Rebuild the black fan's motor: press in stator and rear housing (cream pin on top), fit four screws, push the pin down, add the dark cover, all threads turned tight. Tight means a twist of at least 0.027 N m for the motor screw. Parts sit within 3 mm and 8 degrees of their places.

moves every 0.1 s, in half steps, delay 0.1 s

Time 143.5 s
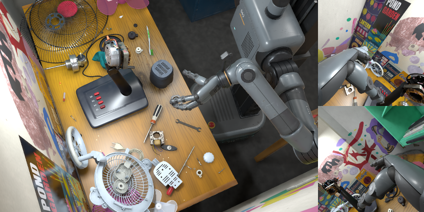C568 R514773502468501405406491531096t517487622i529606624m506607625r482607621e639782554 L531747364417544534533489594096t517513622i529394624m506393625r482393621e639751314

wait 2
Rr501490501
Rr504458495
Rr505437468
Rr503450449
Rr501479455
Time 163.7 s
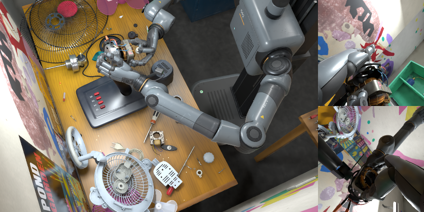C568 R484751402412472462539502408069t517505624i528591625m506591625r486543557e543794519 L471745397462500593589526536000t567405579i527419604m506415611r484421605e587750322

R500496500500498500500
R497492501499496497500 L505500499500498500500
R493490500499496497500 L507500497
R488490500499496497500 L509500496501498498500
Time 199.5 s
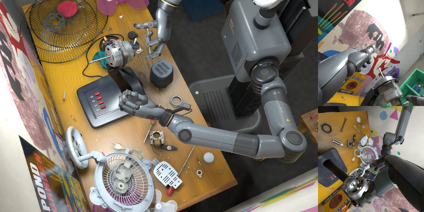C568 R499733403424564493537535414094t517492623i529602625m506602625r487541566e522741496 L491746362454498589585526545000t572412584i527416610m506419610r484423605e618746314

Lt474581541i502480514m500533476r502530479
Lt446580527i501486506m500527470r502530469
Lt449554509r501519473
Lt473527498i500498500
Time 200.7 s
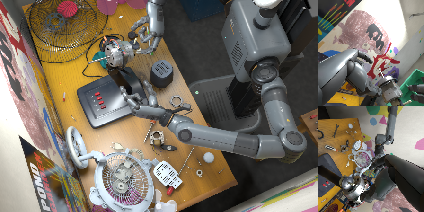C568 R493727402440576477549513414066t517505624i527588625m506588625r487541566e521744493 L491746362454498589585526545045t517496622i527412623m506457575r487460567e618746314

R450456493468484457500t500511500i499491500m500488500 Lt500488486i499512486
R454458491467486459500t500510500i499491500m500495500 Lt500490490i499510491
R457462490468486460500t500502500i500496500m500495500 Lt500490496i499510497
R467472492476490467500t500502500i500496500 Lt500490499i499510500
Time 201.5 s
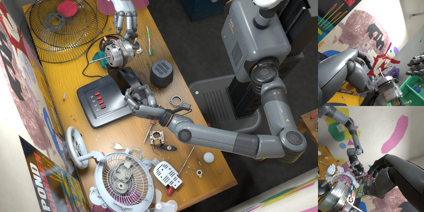C568 R481716398481581445556463426028t518526623i526570624m506571624r487541565e522744480 L491746362454498589585526545007t517470608i525437609m506457575r487460567e618746314

Rt499493501r500500501 Lt501493496i499514493m500500498r500500498
Rm500502500 Lt500501500i500500501m500500501r500501500
Lt500499501i500496502m500500501r500500501 B505500500
Lr500500501 B518500500
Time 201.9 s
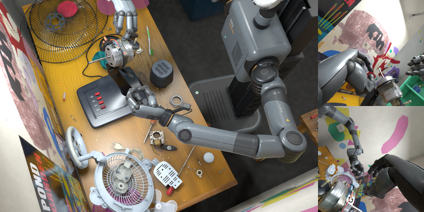C568 R481716398480581445556463426039t517519624i526575624m506575624r487541567e521744480 L491745362454498589585526545004t517469607i525441608m506457575r487460566e617746314

B534500500
L488506497 B545500500
B549500500
B545500500
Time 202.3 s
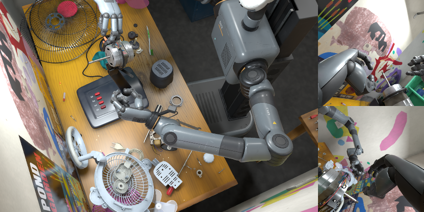C568 R463716394480581445556463425039t517519624i526575624m506575624r487541567e504744476 L473746358454498589585525545005t517469608i525439609m506456575r487460567e600746310

B534500500
B518500500
hold
hold
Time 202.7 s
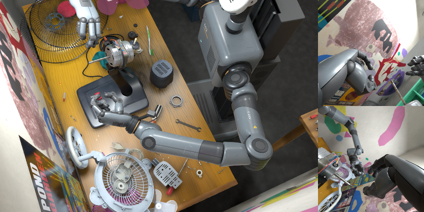C568 R453716392480581445556463426039t517519624i526575624m506575624r487541567e495744474 L463746356454498589586526545005t517469608i525439609m506456575r487460567e591746308

hold
hold
hold
hold
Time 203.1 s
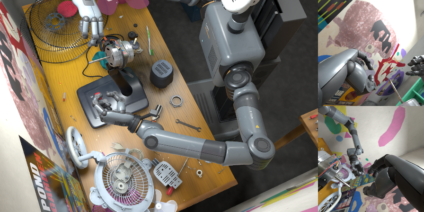C568 R454716392480581445556463426039t517519624i526575624m506575624r487541567e495744474 L464746356454498589585526545005t517469608i525439609m506456575r487460567e591746308

hold
L497520510497496493500
L489548519494490487500
L478576529491484476500
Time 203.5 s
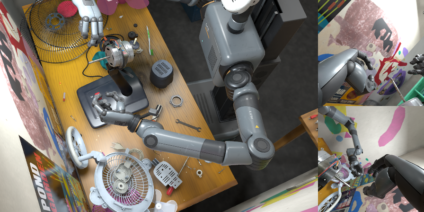C568 R455716392480581445556463426039t517519624i526575624m506575624r487541567e495744474 L463751358451503587585523547005t517469608i525439609m506456575r487460567e591747308

L468592534491482469500
L459598533491480462500
L451600531493478458500
L442594530493478454500e421522503
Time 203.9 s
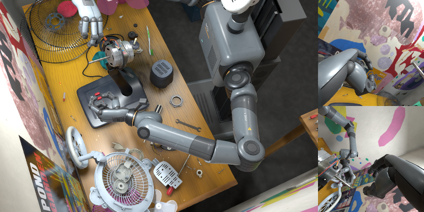C568 R455716392480581445556463426039t517519624i526575624m506575624r487541567e495744474 L454772365442522578581504559005t517469608i525439609m506456575r487460567e581751307

L433592525493480449500
L426586521493480446500
L422586516492480444500
L421582515489478442500
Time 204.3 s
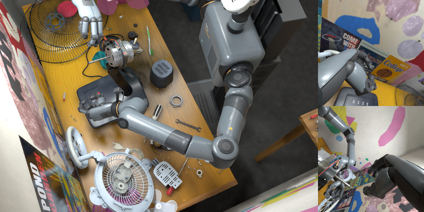C568 R455716392480581445556463426039t517519624i526575624m506575624r487541567e495744474 L439792369445549568568478570005t517469608i525439609m506456575r487460567e559755312

L421580515482476440500
L425576515476474443500
L433574518471472447500
L446572519464466455500
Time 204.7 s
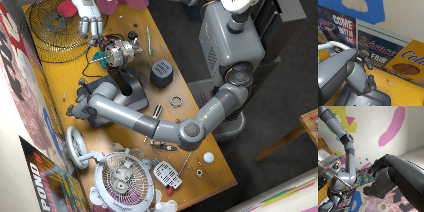C568 R454716392480581445556463425039t517519624i526575624m506575624r487541567e495744474 L424811372462579549542467585005t517469608i525439609m506456575r487460567e533757332

L461570518459464463500
L476562513464470478500
L488556504474478489500
L494554491486488496500
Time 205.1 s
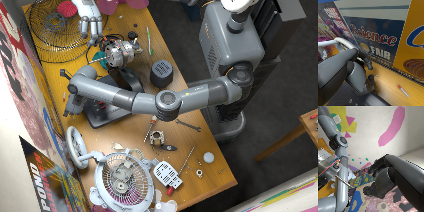C568 R454716393480581445556463426039t517519624i526575624m506575624r487541567e495744474 L419825375472594521518484597005t517469608i525439609m506456575r487460567e519761357

L494554487
L493552484
L494548487
L497528493
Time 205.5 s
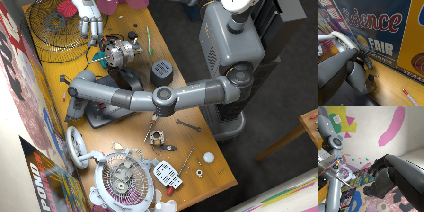C568 R454716392480581445556463426039t517519624i526575624m506575624r487541567e495744474 L418836372472594518516486598005t517469608i525439609m506456575r487460567e518767360

L499510497
hold
hold
L498512499500496500500
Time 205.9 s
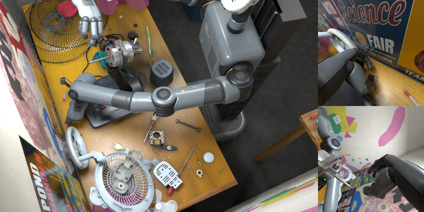C568 R455716392480581445556463426039t517519624i526575624m506575624r487541567e495744474 L418838371472594518516486598005t517469608i525439609m506456575r487460567e517768360

L497524501500492500500
L497530501500490500500
L496526500500492500500
L498516499500494500500
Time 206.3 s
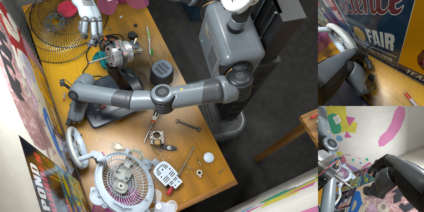C568 R454716392480581445556463426039t517519624i526575624m506575624r487541567e495744474 L417843371471594516510486598005t517469608i525439609m506456575r487460567e517772366

hold
hold
hold
L498510499
L496518500497500501500
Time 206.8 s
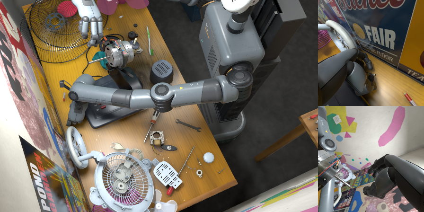C568 R454716392480581445556463426039t517519624i526575624m506575624r487541567e495744474 L417844371471594516509486599005t517469608i525439609m506456575r487460567e516773367

L497520501
L500516500
L501510498
hold
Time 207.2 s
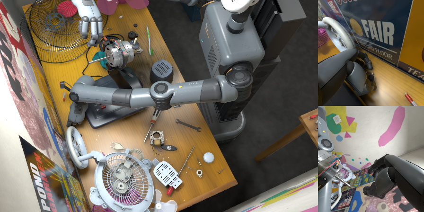C568 R454716392480581445556463426039t517519624i526575624m506575624r487541567e495744474 L416848371470594515509487599005t517469608i525439608m506456575r487460567e516775370

R500500500 Li500499501
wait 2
L500502500
L500504500
hold
L500504500
Li500498501
hold
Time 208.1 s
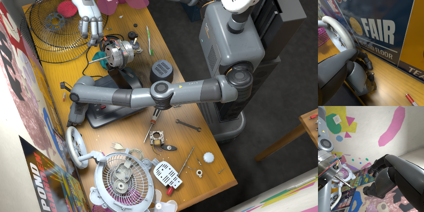C568 R455716392480581445556463426039t517519624i526575624m506575624r487541567e495744474 L416848371470594515509487599005t517469608i525440608m506456575r487460567e516775370

Lt500497500i500501501
Lt500495500i500504501
hold
Lt500496500i500505500
Lt500497500i500505500
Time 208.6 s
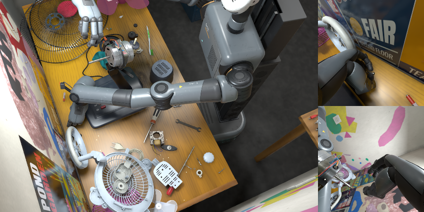C568 R455716392480581445556463426039t517519624i526575624m506575624r487541567e495744474 L416848370470594515509487599000t517464608i525444609m506456575r487460567e516775370

Lt500497500i500505500
Lt500497500i500504500
Lt500497500
Lt500501500i500501500
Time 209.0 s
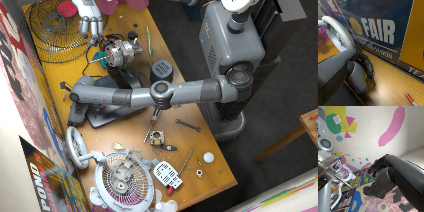C568 R455716393480581445556463426039t517519624i526575624m506575624r487541567e495744474 L416848371470594515509487599000t518462608i524448609m506456575r487460567e516775370

Lt500498499i500503498m500500498r500500498
Lt500498498m500500497r500500497
Lt501496499i500503498m500500497r500500497
Lm500500497r500500497
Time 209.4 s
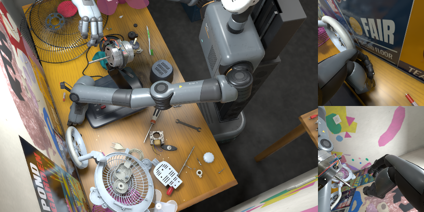C568 R454716393480581445556463426039t517519624i526575624m506575624r487541567e495744474 L416848371470594515509487599000t517462607i524449608m506456572r487460564e516775370

Lm500500497r500500497
Lt500497499m500500497r500500497
Lm500500497r500500497
L500500500
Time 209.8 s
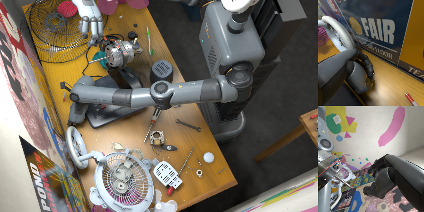C568 R454716393480581445556463426039t517519624i526575624m506575624r487541567e495744474 L416848371470594515509487599000t517462607i524449608m506456568r487460560e516775370

L500496500m500500497r500499498
L500490500t501498499m500499498
L500484500t501499500i500502499m500499499r500499500
L499480502m500500501r500499501
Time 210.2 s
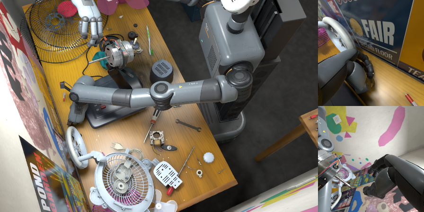C568 R454716392480581445556463426039t517519624i526575624m506575624r487541567e495744474 L416846371470594515509487599000t517461607i524449608m506456566r487459558e516774369

L500476504m500500502r500500502
L501466510
L503460511
L502472508
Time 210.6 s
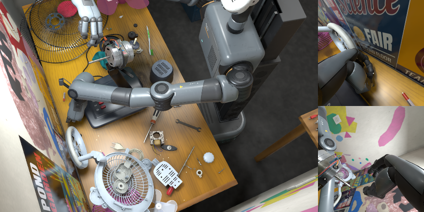C568 R454716392480581445556463426039t517519624i526575624m506575624r487541567e495744474 L416840373470594515509487599000t517461607i524449609m506456568r487459560e516770367

hold
hold
hold
hold
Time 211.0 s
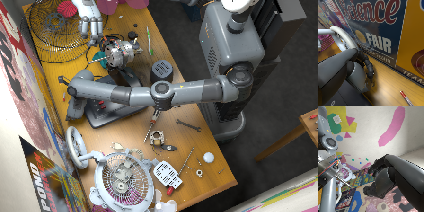C568 R454716392480581445556463426039t517519624i526575624m506575624r487541567e495744474 L416838373470594515509487599000t517461607i524449609m506456568r487459560e516769367

hold
L506474509
L512448514500498500500
L515436514502494501500
L520440510506490501500
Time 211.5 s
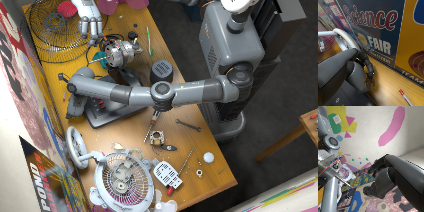C568 R454716392480581445556463426039t517519624i526575624m506575624r487541567e495744474 L418831375470594515508487599000t517461607i524449609m506456568r487459560e517764363

L533452496516470500500
L547464480525450501500
L558472470527442498500
L565476467526440492500i500503499m500501501
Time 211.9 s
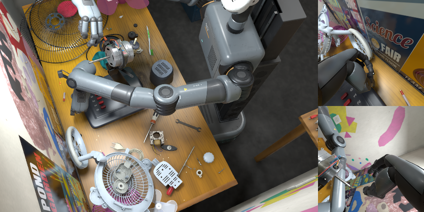C568 R454716393480581445556463426039t517519624i526575624m506575624r487541567e495744474 L425822373464592518482475595000t517461607i524449609m506456568r487459560e520759354

L570478465523438486500t501498499i500503498
L574482463520438482500t501497499i500503498m500500499r500500499
L578486461517440475500i500504498
L580490460515440472500m500499498r500499498
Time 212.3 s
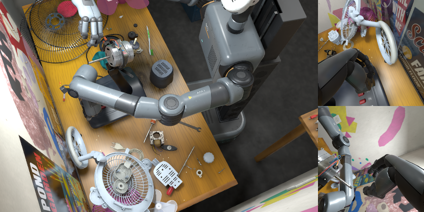C568 R454716392480581445556463426039t517519624i526575624m506575624r487541567e495744474 L441817365465592516441465572000t517461607i524450609m506456568r487459560e524758345

L587496461511440467500m500500498
L594500461506442464500e519498469
L599502464500444462500e523480470
L604506467495446462500e530474467
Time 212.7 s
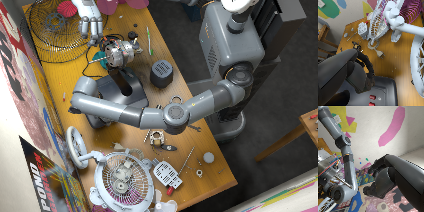C568 R454716392480581445556463426039t517519624i526575624m506575624r487541567e495744474 L460816356482598509410480538000t517461607i524450609m506456566r487458558e528756338

L610512473490450466500e533468464
L613518480486454468500e537460466
L616522491481458474500e540458468
L617526503476462481500e544468466
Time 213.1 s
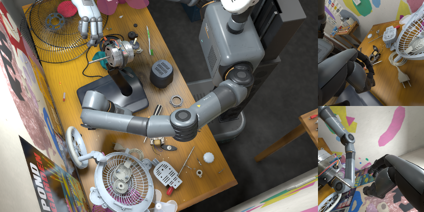C568 R454716392480581445556463426039t517519624i526575624m506575624r487541567e495744474 L484819351503600497400504504000t517461607i524450609m506456565r487458558e536748330

L616528517475468492500e551474463
L614530527473474502500e550482465
L613532541472482511500e549482469
L606534548474486519500e543488475
